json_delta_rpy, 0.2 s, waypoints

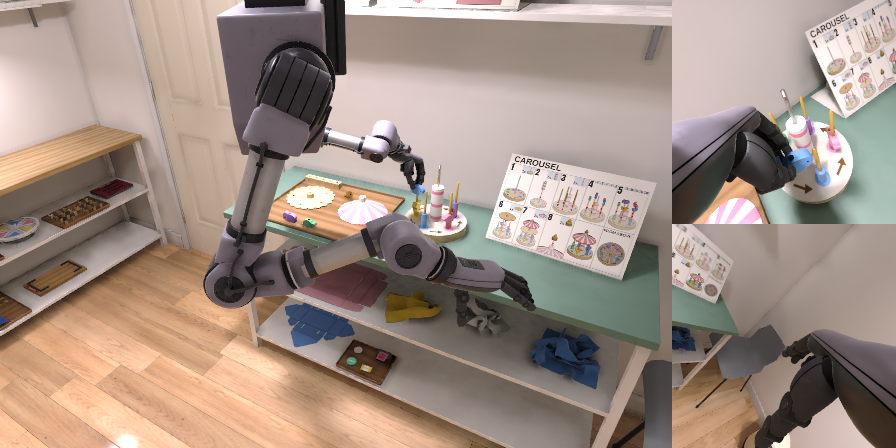R 380 -302 306, 36 -12 -92, 93 13 35, 96, tips 15 -12 123, 26 105 124, 5 106 125, -16 106 122, -40 102 103. L 353 452 187, 15 -21 -97, -72 -69 4, 11, tips 15 -33 124, 22 -59 125, 5 -58 125, -12 -43 55, -28 -40 51. Base. Camera 120 -934 885, -3 85 -52, 100 1 -4

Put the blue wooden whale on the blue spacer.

{"right": {"position": {"x": -0.2, "y": 0.1, "z": 0.0}, "thumb": {"thumb_x": -0.1, "thumb_y": 0.1, "thumb_z": 0.0}, "index": {"index_x": 0.0, "index_y": -0.1, "index_z": 0.0}, "middle": {"middle_x": 0.0, "middle_y": -0.1, "middle_z": 0.0}, "ring": {"ring_x": 0.0, "ring_y": -0.1, "ring_z": 0.0}}, "left": {"position": {"x": 24.2, "y": -9.1, "z": 19.4}, "rotation": {"roll": -3.0, "pitch": -5.5, "yaw": 2.4}, "grip": 0.00, "thumb": {"thumb_x": 2.1, "thumb_y": -19.6, "thumb_z": -7.3}, "index": {"index_x": -1.0, "index_y": 9.2, "index_z": -3.4}, "middle": {"middle_x": 0.0, "middle_y": 11.0, "middle_z": -5.0}, "ring": {"ring_x": 0.2, "ring_y": 0.7, "ring_z": 0.7}, "little": {"little_x": 0.4, "little_y": 0.7, "little_z": 0.7}}, "base": {"forward": -0.1, "left": 0.1, "turn_left": 0.0}}
